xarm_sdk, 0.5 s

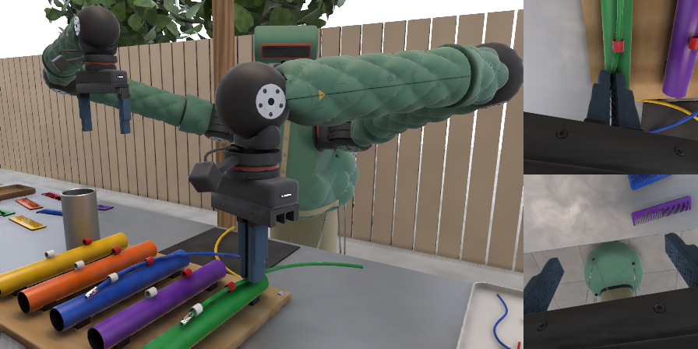R 697 -137 1053, 0 0 -100, 0 -100 0, 110. L 907 355 910, 1 0 -100, -33 -94 0, 4. Camera 1313 587 1127, -86 -46 -20, -47 88 0
right.set_servo_cartesian([697.0, -136.8, 1053.4, 179.9, 0.1, 0.0])
right.set_gripper_position(850)
left.set_servo_cartesian([907.0, 355.1, 909.7, -179.9, -0.8, -19.6])
left.set_gripper_position(32)

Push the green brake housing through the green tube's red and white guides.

right.set_servo_cartesian([696.9, -136.8, 1053.4, 179.9, 0.1, 0.0])
left.set_servo_cartesian([919.9, 350.5, 909.2, -179.7, -1.5, -16.1])
left.set_gripper_position(1)
